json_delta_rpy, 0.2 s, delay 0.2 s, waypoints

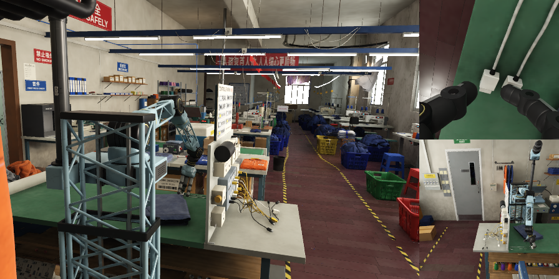R 883 2 44, -3 28 -96, -97 -25 -4, 27, tips 0 -26 176, 30 125 157, 0 24 178, -30 126 155. Base. Camera -1035 -521 702, 97 18 -15, 18 -98 3

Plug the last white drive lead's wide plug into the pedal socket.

{"arm": {"position": {"x": 0.2, "y": 0.0, "z": -2.6}, "rotation": {"roll": 0.0, "pitch": -0.8, "yaw": 0.1}, "thumb": {"thumb_x": 0.0, "thumb_y": -0.1, "thumb_z": -0.1}, "index": {"index_x": 0.0, "index_y": 0.1, "index_z": -0.1}, "middle": {"middle_x": 0.0, "middle_y": 0.1, "middle_z": -0.1}, "ring": {"ring_x": 0.0, "ring_y": -2.4, "ring_z": 1.5}}, "base": {"forward": 0.3, "left": 0.0, "turn_left": -0.1}}
